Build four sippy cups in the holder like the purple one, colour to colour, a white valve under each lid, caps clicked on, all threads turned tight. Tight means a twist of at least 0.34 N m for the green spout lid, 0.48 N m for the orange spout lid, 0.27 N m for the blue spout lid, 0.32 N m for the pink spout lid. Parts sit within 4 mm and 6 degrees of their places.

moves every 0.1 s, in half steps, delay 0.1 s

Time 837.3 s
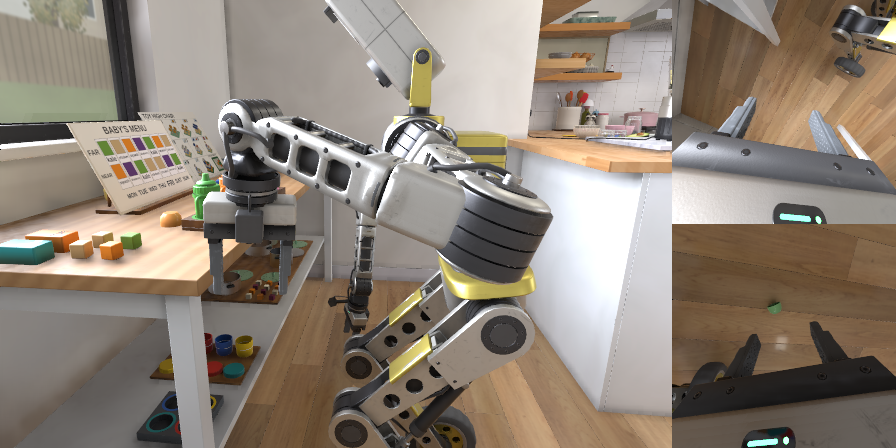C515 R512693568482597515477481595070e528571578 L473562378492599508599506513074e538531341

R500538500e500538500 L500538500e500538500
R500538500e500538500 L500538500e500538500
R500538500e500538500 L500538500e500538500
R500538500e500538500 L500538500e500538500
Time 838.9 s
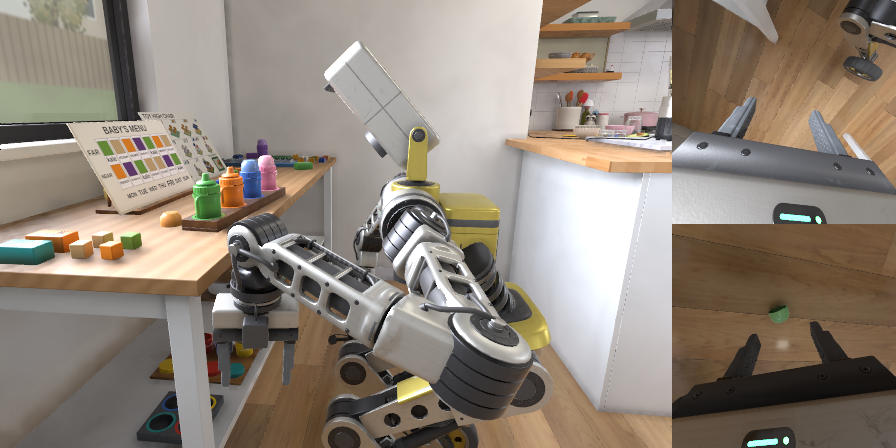C515 R512728568482597515477481595070e528606578 L473597378492599508599507513074e538566341

R500538500e500538500 L500538500e500540500
R500538500e500538500 L500538500e500538500
R500538500e500538500 L500538500e500538500
R500538500e500538500 L500538500e500538500
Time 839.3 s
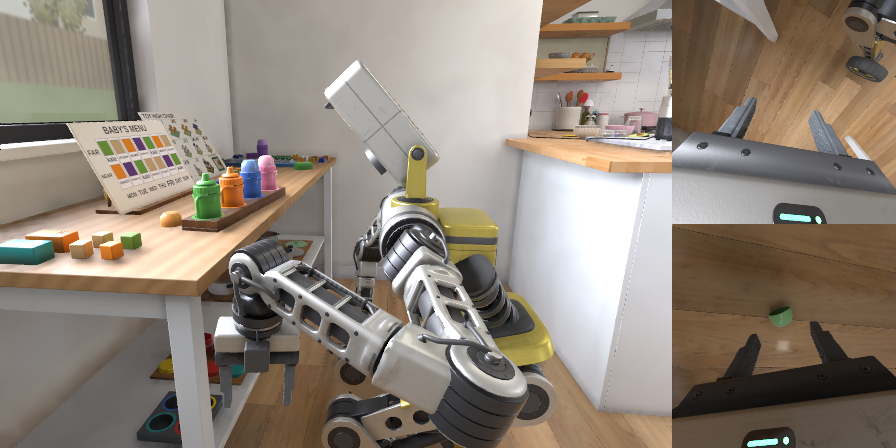C515 R512736568482597515477481595070e528613578 L473605378492599508599507513074e538572341

R500534500e500536503 L500534500e500538500
R500528500e501532507 L500530500e497538500
R500522500e499524508 L500522500e496532501
R500516500e498516504 L500516500e497520500
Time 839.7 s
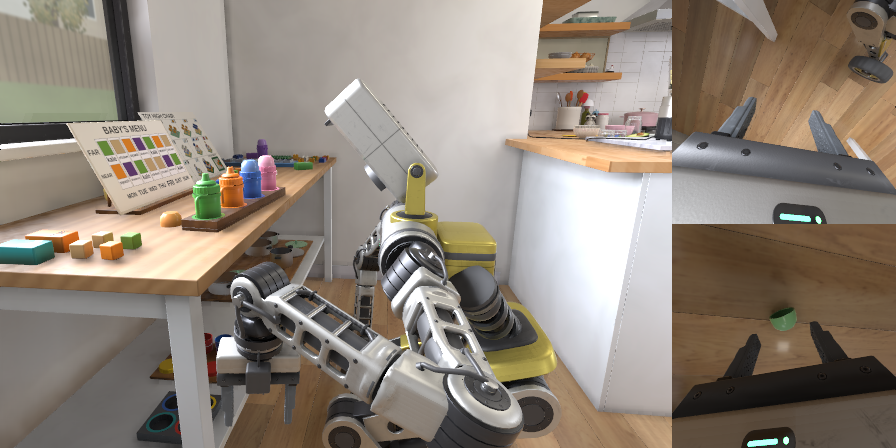C515 R512743568482597515477481595070e528621579 L473613378492599508599506513074e537581341

R500510500e500510500
hold
L500502500
hold
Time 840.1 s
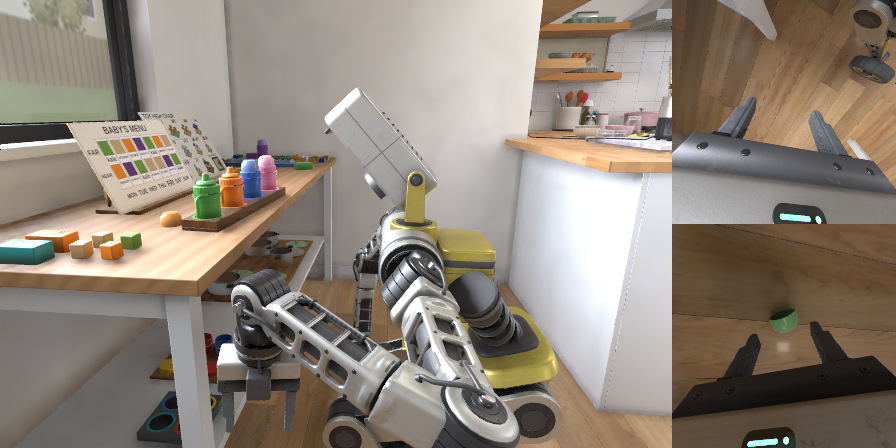C515 R512745568482597515477481595070e528623579 L473614378492599508599507513074e537584341

hold
hold
R497514502500490500500
R492530503500480500500
R491542505500482500500
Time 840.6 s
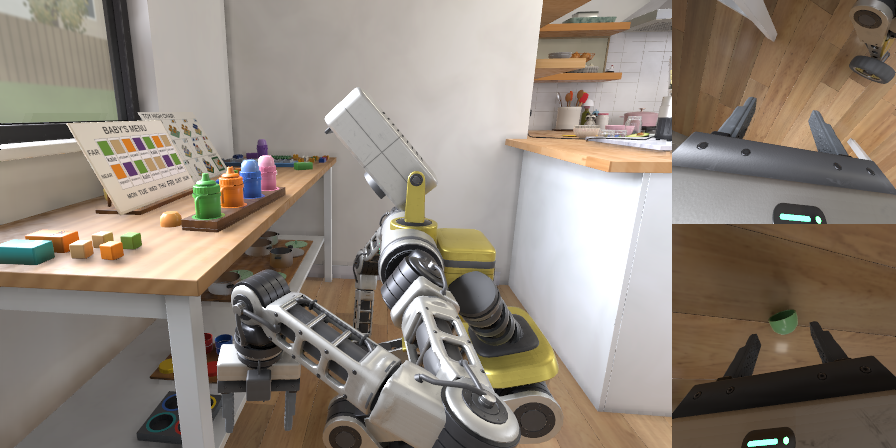C515 R511748569482597514472481594070e528624578 L473615378492599508599506513074e537584341

R489546506500488500500
R491546505500494500500
R491542505
R494534505
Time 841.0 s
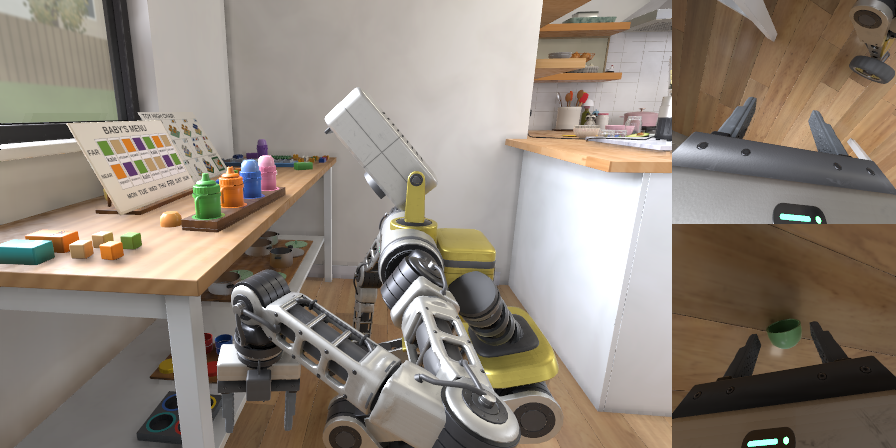C515 R509759570480597512465481592070e529634567 L473615378492599508599506513074e537584341

R495524504
R498512501
R500504500
hold
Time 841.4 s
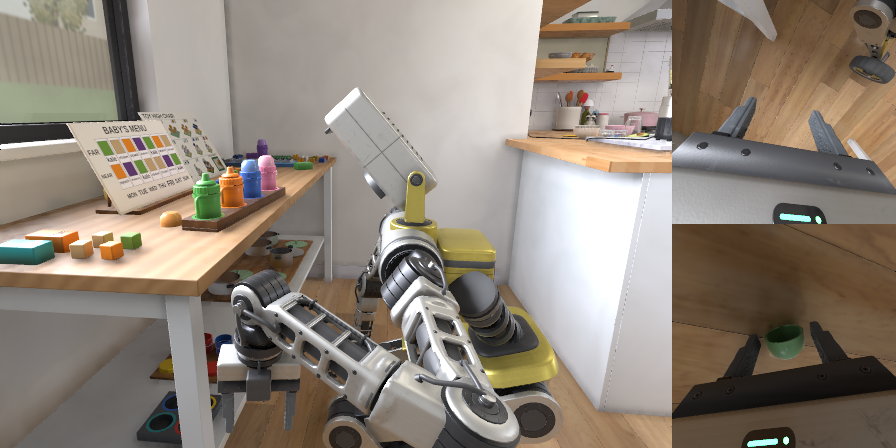C515 R508762570480597513465481592070e530637563 L473615378492599508599506513074e537584341

hold
R500500500500500500474
hold
hold
hold
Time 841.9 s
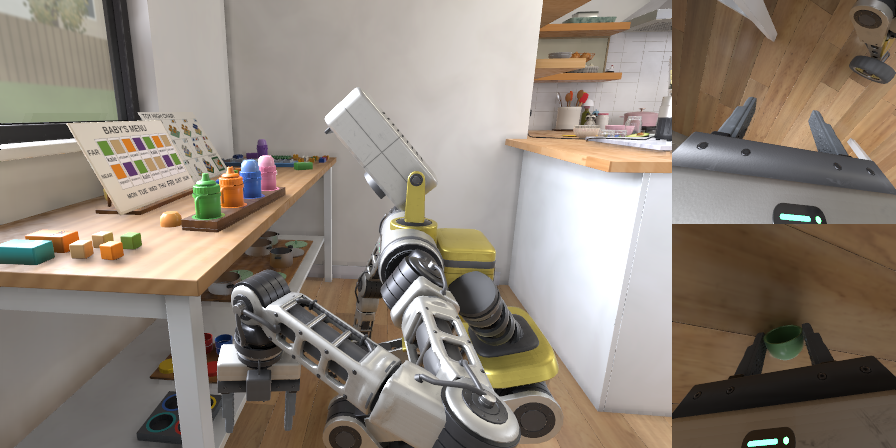C515 R508762570480597513465481592048e530637563 L473615378492599508599506513074e537584341

hold
hold
L500498500
R500494500e496494498 L500494500e500492500
R500486500e496486498 L500488500e500486500
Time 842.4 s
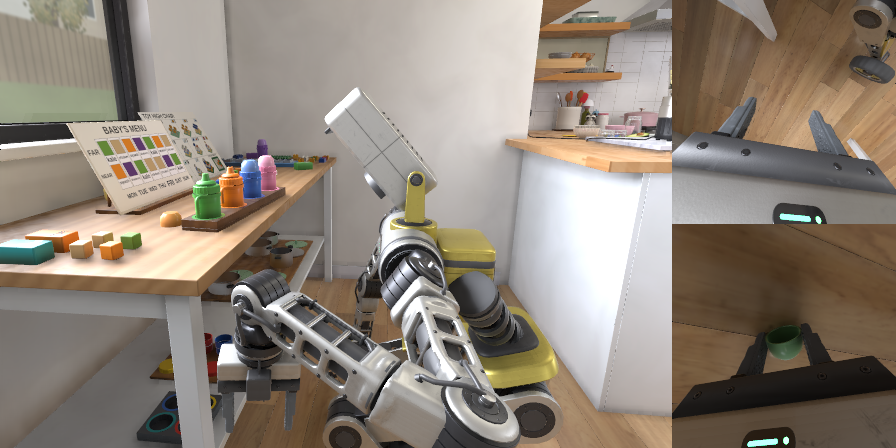C515 R508762570480597513465481592047e529637563 L473614378492599508599506513074e537583341

R500480500e498480497 L500480500e500480500
R500474500e500474497 L500474500e500474500
R500468500e500468497 L500468500e500466500
R500462500e500462500 L500462500e500460500
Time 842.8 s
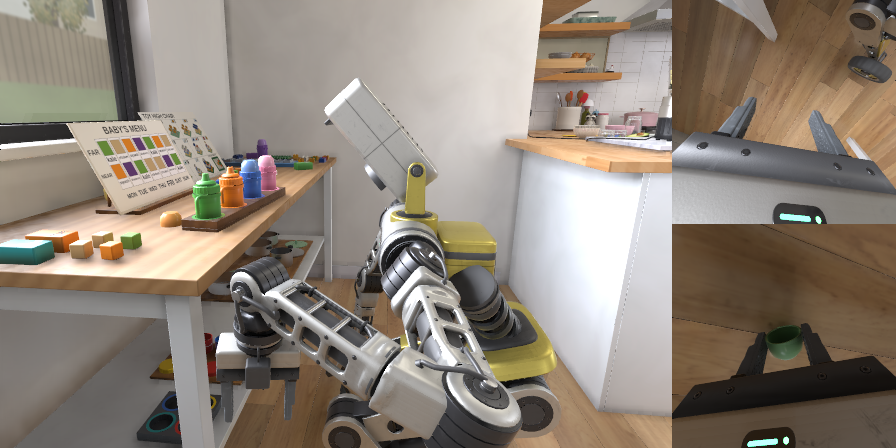C515 R508757570480597513465481592047e529633562 L473609378492599508599506513074e537579341

R500456500e499456506 L500456500e500458500
R500450500e497450512 L500452500e497458500
R500450500e497450512 L500452500e497458500
R500454500e498454507 L500456500e497458500
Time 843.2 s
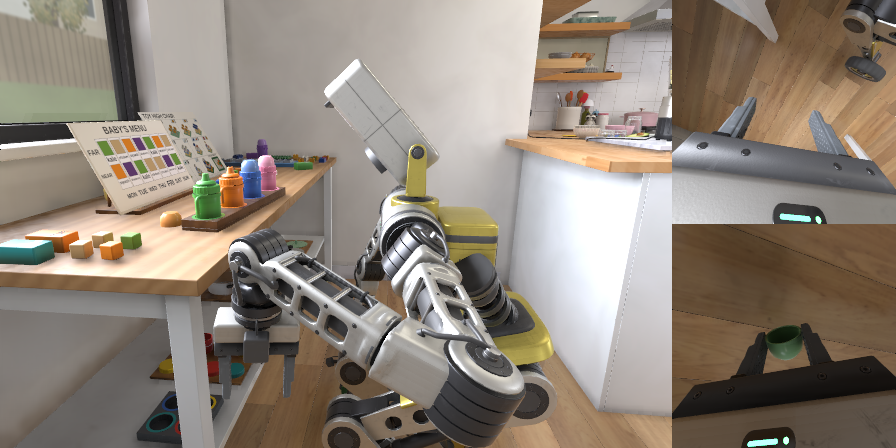C515 R508746570480597513465481592047e529623564 L473599378492599508599507513074e537570341

R500460500e500460500 L500460500e500458500
R498462501e500462497 L500462500e500460500
R500462500e502462499 L500460500e500460500
R500460500e500460503 L500458500e500460500
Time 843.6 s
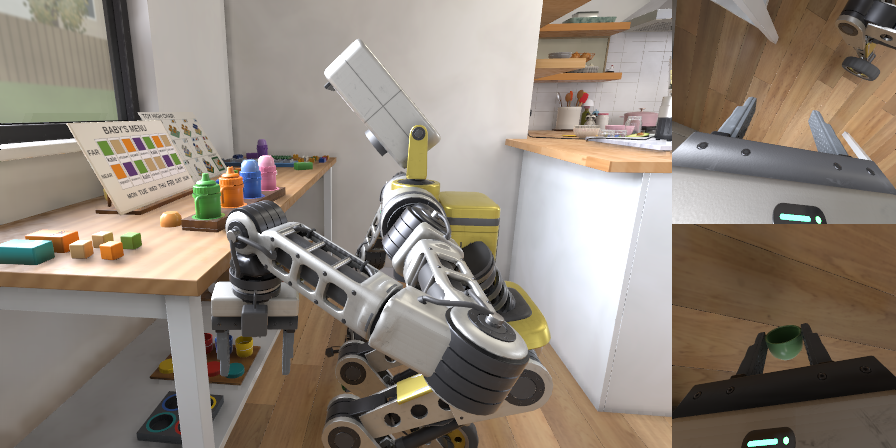C515 R508736570480597513465481592047e529611565 L473588378492599508599507513074e536559341

R502460499e498460501 L500462500e500462500
R500462500e502462496 L500464500e500462500
R500460500e502462496 L500460500e500460500
R500458500e500458500 L500458500e500456500
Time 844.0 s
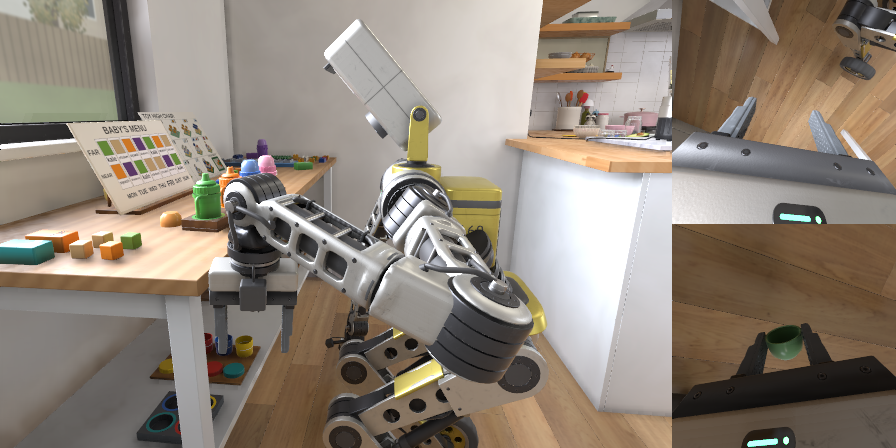C515 R508727570480597513465481592047e529602565 L473580378492599508599507513074e536550341

R500460500e500458500 L500460500e502458499
R500462500e499462498 L500462500e500460500
R500462500e500462497 L500462500e500462500
R500458500e500458503 L500458500e500460500
